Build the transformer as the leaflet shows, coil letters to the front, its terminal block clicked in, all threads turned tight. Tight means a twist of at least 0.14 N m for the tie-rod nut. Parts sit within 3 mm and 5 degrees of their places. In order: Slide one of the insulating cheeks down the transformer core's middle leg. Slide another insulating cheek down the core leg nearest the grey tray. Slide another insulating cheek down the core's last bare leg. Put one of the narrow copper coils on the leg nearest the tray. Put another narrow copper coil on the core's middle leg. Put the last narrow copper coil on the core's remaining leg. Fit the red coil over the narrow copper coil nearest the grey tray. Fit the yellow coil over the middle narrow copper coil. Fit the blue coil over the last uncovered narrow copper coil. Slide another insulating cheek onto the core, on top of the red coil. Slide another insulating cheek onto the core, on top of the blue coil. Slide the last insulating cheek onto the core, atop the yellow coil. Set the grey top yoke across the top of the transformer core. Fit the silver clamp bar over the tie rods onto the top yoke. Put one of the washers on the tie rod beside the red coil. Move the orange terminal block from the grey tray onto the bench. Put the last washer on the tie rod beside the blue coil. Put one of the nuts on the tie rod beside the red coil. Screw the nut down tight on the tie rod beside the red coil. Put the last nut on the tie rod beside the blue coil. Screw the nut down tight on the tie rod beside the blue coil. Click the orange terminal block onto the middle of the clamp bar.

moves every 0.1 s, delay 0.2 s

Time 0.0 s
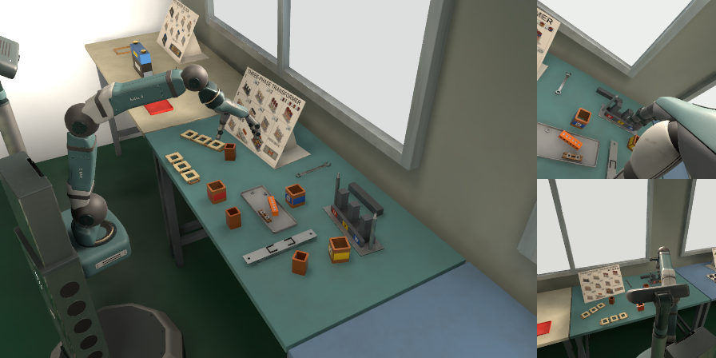C536 R470695579500600500600500510096t515488623i521606624m504606625e358673563

hold
R500499500
R500495500e500495500
R500490500e500490500
R500486500e500485500
R500482500e500482500
R500478500e501480500
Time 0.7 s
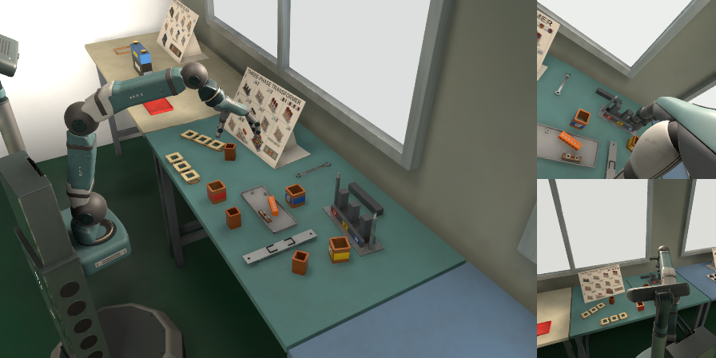C536 R470692579500600500600500510096t515488623i521606624m504606625e358669563

R500474500e502480500
R500476500e501480500
R500480500e500480500
R500481500e500480500
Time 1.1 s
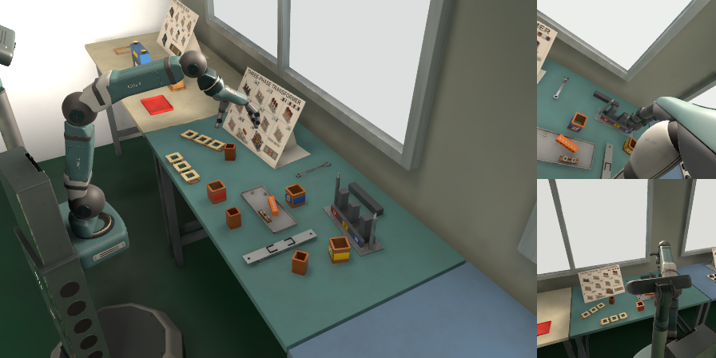C536 R470682579500600500600500510096t515488623i521606624m504606625e359660563

R500479500e500480500
R500480500e500480500
R500480500e500480500
R500480500e500479500
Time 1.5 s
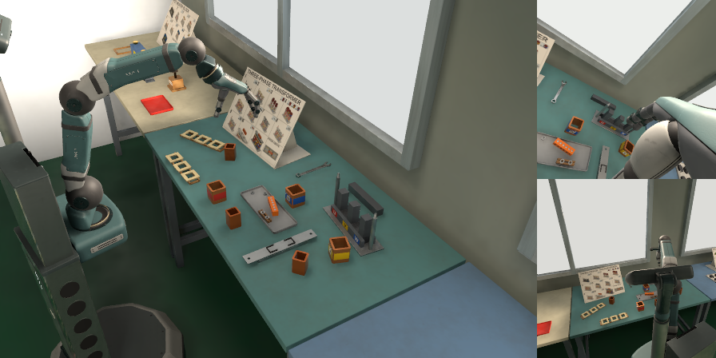C536 R470673579500600500600500510096t515488623i521606624m504606625e359651563

R500479500e500479500
R500480500e500479500
R500479500e500479500
R500480500e500479500
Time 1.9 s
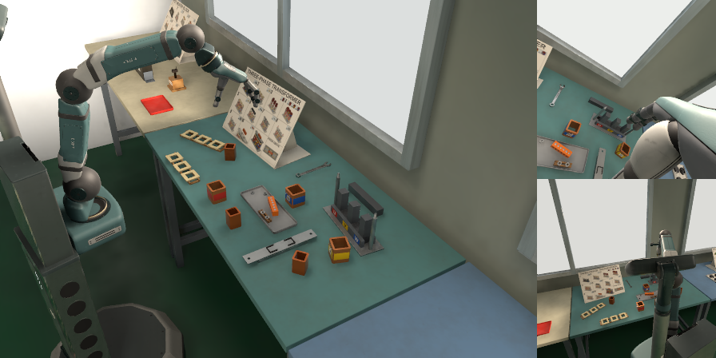C536 R470664579500600500600500510096t515488623i521606624m504606625e359642563

R500480500e500479500
R500479500e500479500
R500478500e500479500
R500479500e500479500
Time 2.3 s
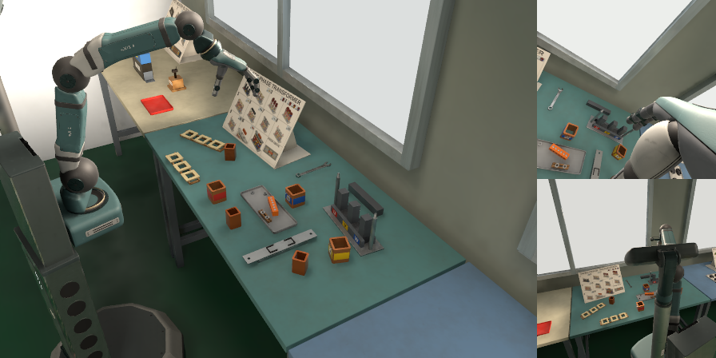C536 R470657579500600500600500510096t515488623i521606624m504606625e359636563

R500479500e500479500
R500480500e500479500
R500480500e500479500
R500480500e500479500
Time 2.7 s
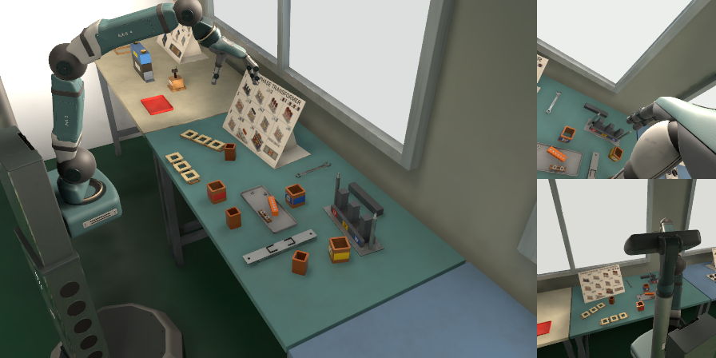C536 R470647579500600500600500510096t515488623i521606624m504606625e359626563

R500480500e500479500
R500481500e499479500
R500483500e498479500
R500488500e498483500
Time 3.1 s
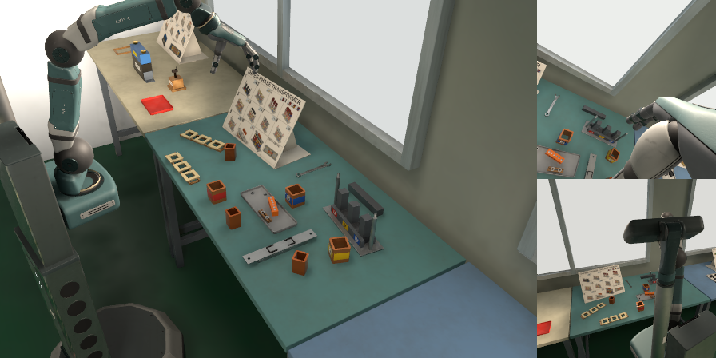C536 R470639579500600500600500510096t515488623i521606624m504606625e359617563

R500494500e499491500
hold
hold
hold
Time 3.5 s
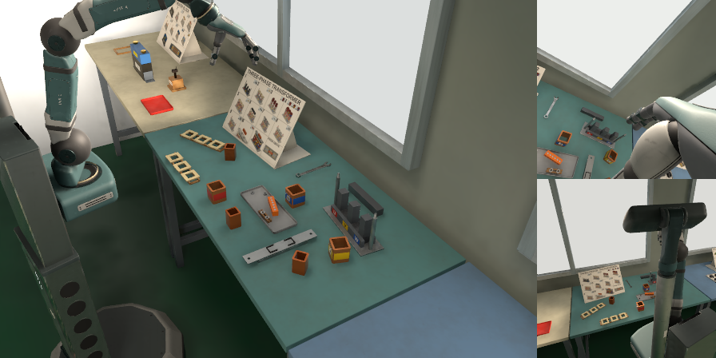C536 R470633579500600500600500510096t515488623i521606624m504606625e358610563

B500500506
B500500519
B500500535
R499499501 B500500549
B500500560
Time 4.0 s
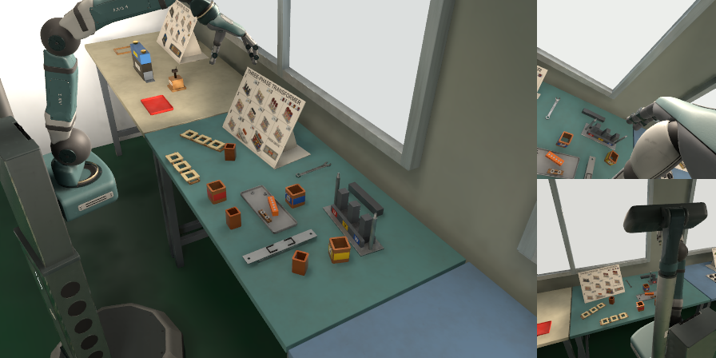C536 R469633584500600500599500514096t515488623i521606624m504606625e358610565

B500500567
R500500500 B500500571
R500500501 B500500569
B500500565
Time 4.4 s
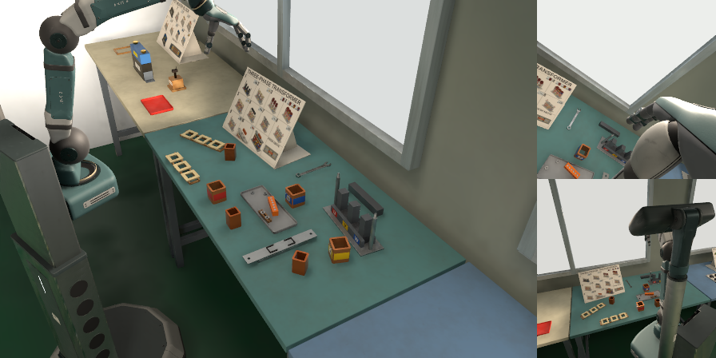C536 R462633605500600500596500529096t515488623i521606624m504606625e356610568

B500500557
B500500546
R500500499 B500500531
R501500499 B500500515
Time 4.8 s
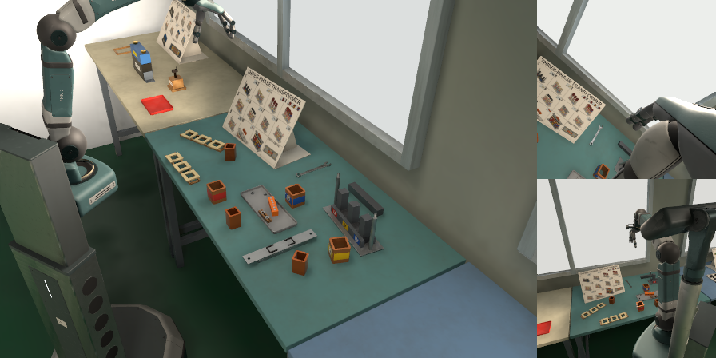C536 R450633629500600500588500547096t515488623i521606624m504606625e352610572

B496500503
R501500500 B487500499
B475500499
B463500499
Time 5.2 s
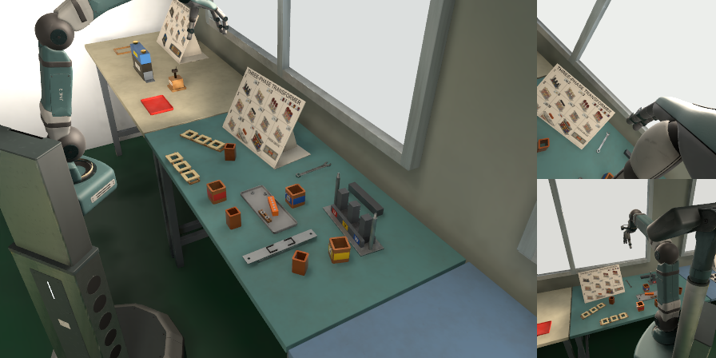C536 R445633635500600500585500552096t515488623i521606624m504606625e351610572

R498498497 B453500499
B445500500
B440500500
B436500500
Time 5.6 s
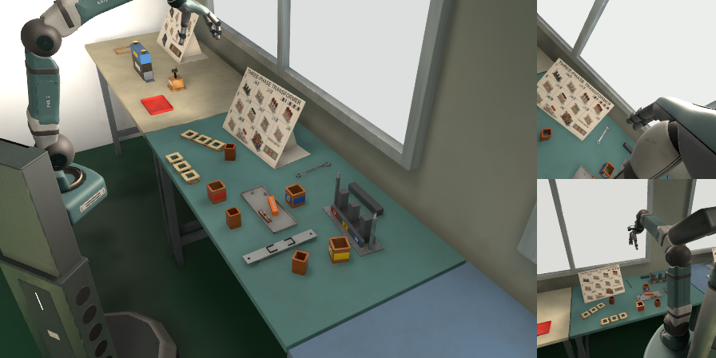C536 R439633621500600500585500552096t515488623i521606624m504606625e345610559

B434500500
B436500500
B439500499
B446500499
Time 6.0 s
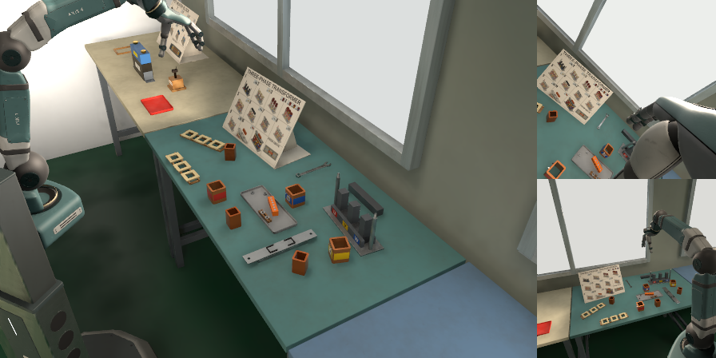C536 R428633596500600500585500552096t515488623i521606624m504606625e334610534

B453500500
B463500500
B474500500
B486500500
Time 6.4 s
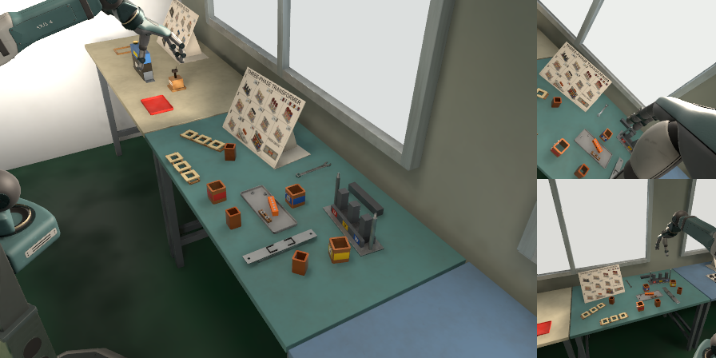C536 R417633572500600500585500552096t515488623i521606624m504606625e322610509

B496500497
B501500488
B501500475
R501500498 B500500462
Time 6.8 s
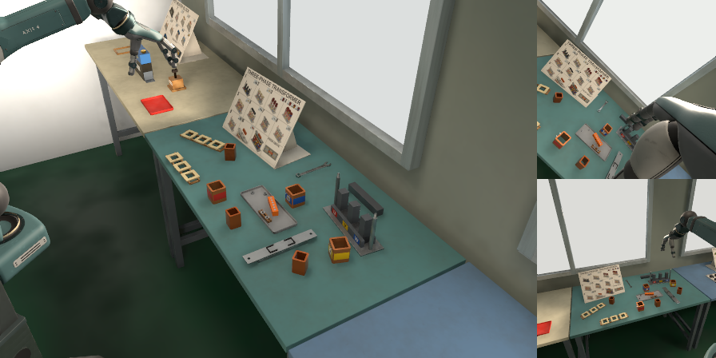C536 R415633567500600500586500552096t515488623i521606624m504606625e321610505

B500500450
B500500441
B500500433
B500500428
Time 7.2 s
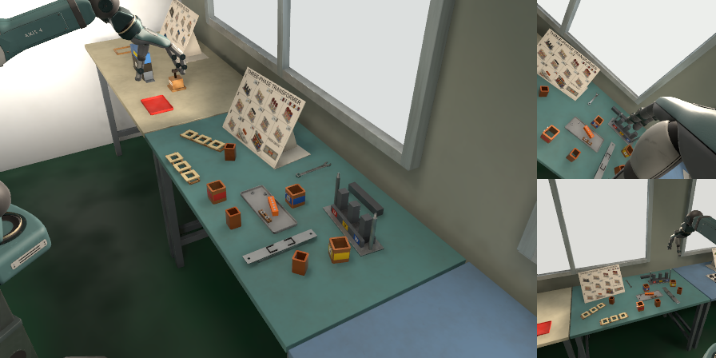C536 R425633552500600500592500540096t515488623i521606624m504606625e324610503

R500499498 B500500424
B500500424
B500500426
B500500430
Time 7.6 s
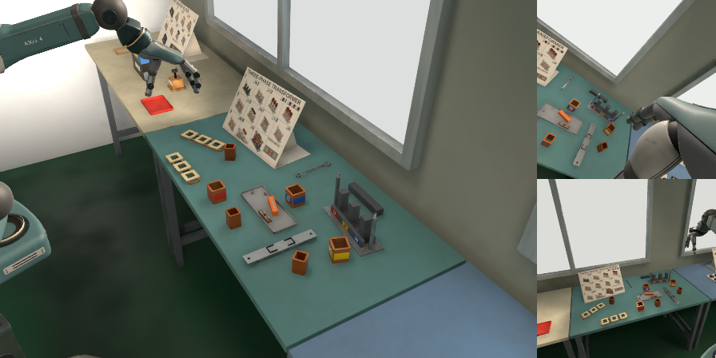C536 R435633528500600500598500522096t515488623i521606624m504606625e326610499

R500500500 B500500437
B500500446
B500500456
R500500501 B500500468
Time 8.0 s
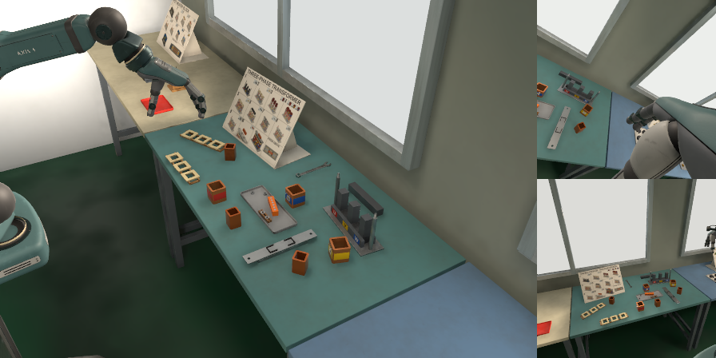C536 R441633499500600500600500501096t515488623i521606624m504606625e329610494

B500500481
B502500493
R500500501 B509500499
B521500501
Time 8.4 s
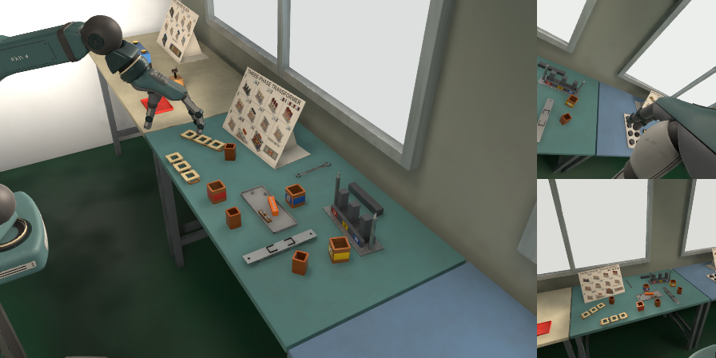C536 R442633485500600500600500491096t515488623i521606624m504606625e330610491

R502501501 B534500502
B546500502
B555500502
B560500501
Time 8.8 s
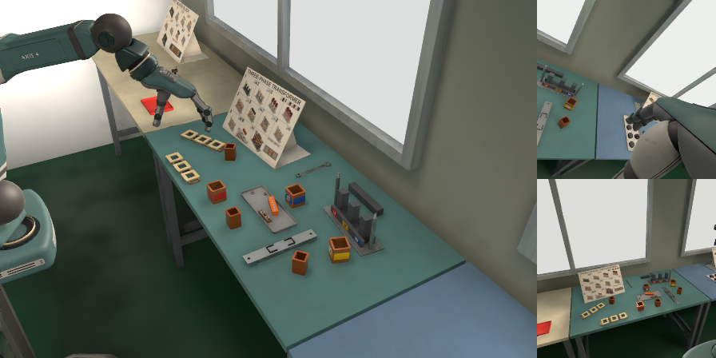C536 R451633490500600500600500491096t515488623i521606624m504606625e341610498

B562500501
B561500501
B557500502
B551500501
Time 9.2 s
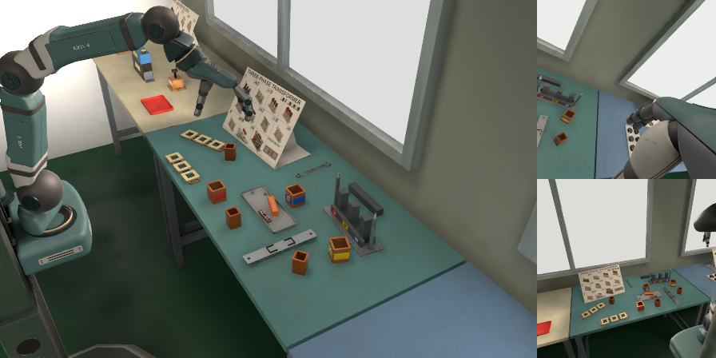C536 R474633503500600500600500491096t515488623i521606624m504606625e364610511

B541500501
B529500501
B515500500
hold
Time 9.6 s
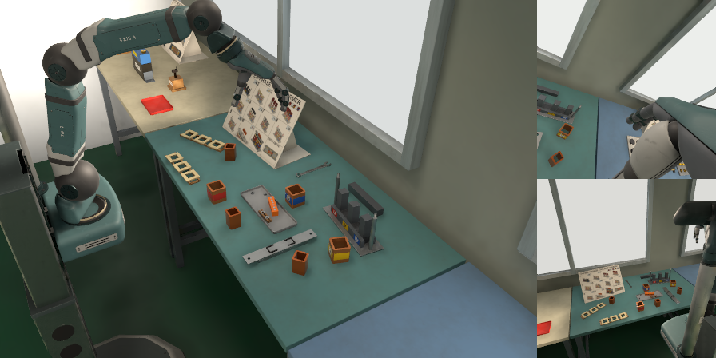C536 R491633513500600500600500491096t515488623i521606624m504606625e378610518

hold
hold
hold
hold
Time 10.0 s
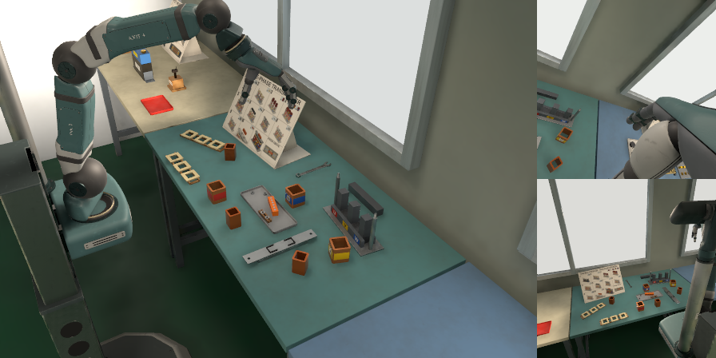C536 R494633515500600500600500491096t515488623i521606624m504606625e381610520

R500500500
hold
hold
hold
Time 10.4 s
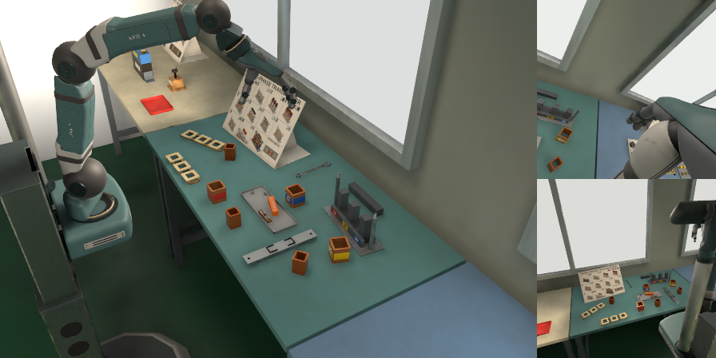C536 R494633515500600500600500491096t515488623i521606624m504606625e381610520

hold
Ri501500500m501500500
Ri502500500m502500500
Ri502500500
hold
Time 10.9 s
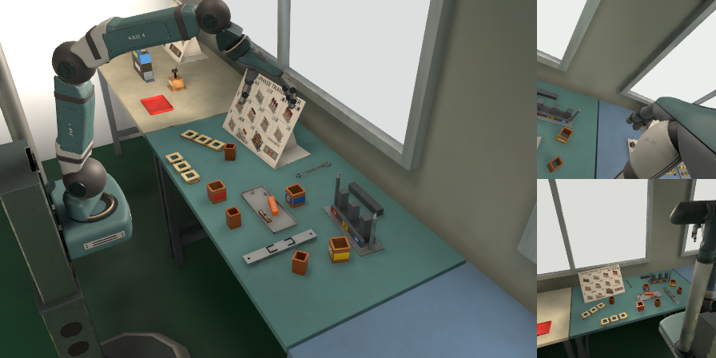C536 R494633515500600500600500491096t515488623i522605624m505606625e381610520

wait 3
R496505513500498500500
R492513527501495500500
R489525537502495499500
R487536543504495499500
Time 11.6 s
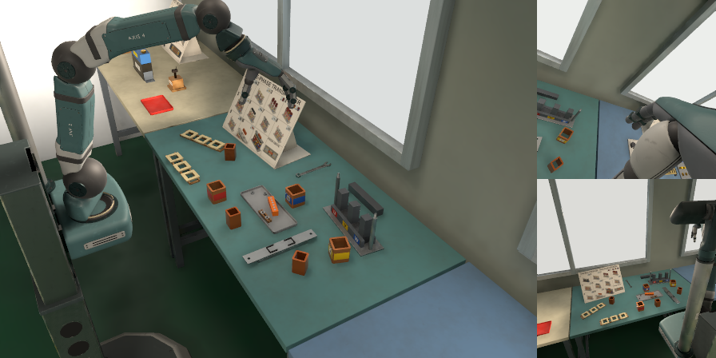C536 R494634517500600501600500493096t515488623i523606624m506606625e380610521

R486541546505495499500
R486543547505495499500
R484544548505495499500
R482545548506495499500
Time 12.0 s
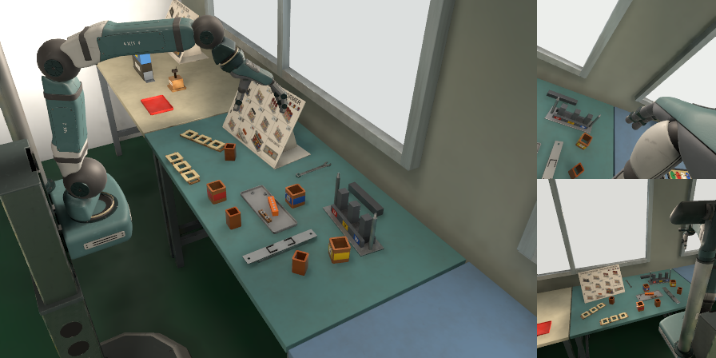C536 R488650536501600506600499501096t515488623i523606624m506606625e370609521

R481544547506495499500
R479543546506495500500
R477544546506495500500
R476545545506495500500
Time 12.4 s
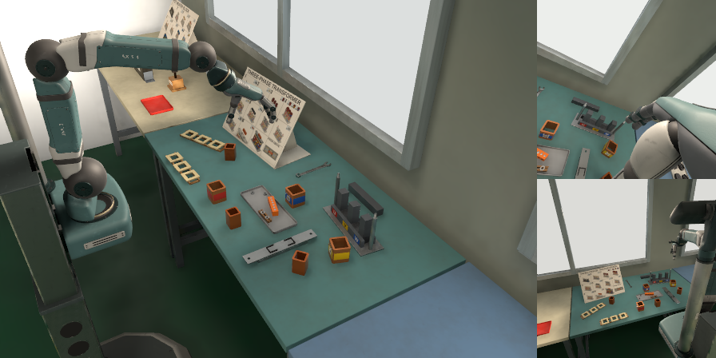C536 R480670556502599513600497509096t515488623i523606624m506606625e365609520

R474544543506494500500
R472545543506494501500
R471545543506494501500
R471544542506494501500
